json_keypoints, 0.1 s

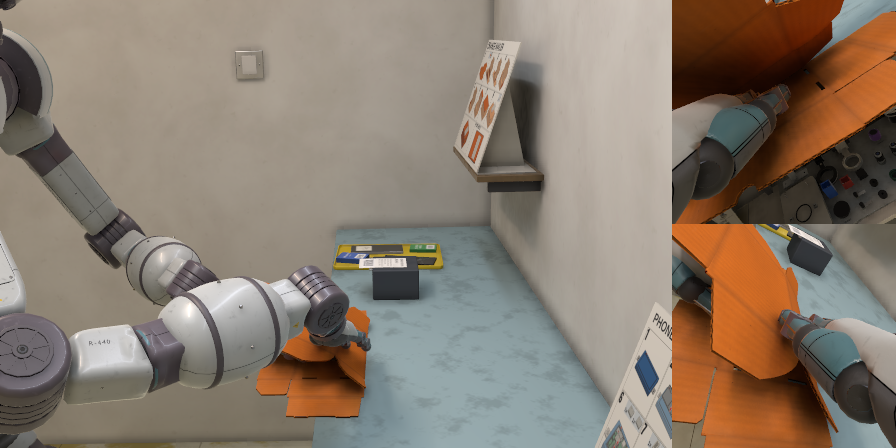R 664 -191 772, -3 10 -99, 54 84 6, 33, tips 71 128 92, 42 174 122, 6 189 126. L 584 -22 718, 24 -4 -97, -95 20 -24, 35, tips 73 -128 92, 37 -177 119, 6 -190 126. Base. Camera 504 -1457 1388, 14 96 -24, 99 -15 -3
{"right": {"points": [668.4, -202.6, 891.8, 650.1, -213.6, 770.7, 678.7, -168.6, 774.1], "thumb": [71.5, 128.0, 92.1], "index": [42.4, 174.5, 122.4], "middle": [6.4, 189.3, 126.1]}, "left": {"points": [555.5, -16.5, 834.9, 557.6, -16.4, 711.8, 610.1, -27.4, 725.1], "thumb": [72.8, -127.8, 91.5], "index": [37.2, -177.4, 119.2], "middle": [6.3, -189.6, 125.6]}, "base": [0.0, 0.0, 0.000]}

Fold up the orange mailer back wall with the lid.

{"right": {"points": [683.3, -210.4, 908.1, 674.1, -226.1, 786.9, 699.2, -183.0, 789.7], "thumb": [69.4, 128.4, 92.9], "index": [47.4, 167.5, 128.4], "middle": [6.3, 189.4, 126.0]}, "left": {"points": [564.0, -13.6, 823.2, 562.0, -14.1, 701.5, 601.4, -21.4, 707.7], "thumb": [73.3, -127.4, 91.8], "index": [37.1, -177.4, 119.3], "middle": [1.2, -166.3, 145.9]}, "base": [0.2, 0.1, 0.000]}
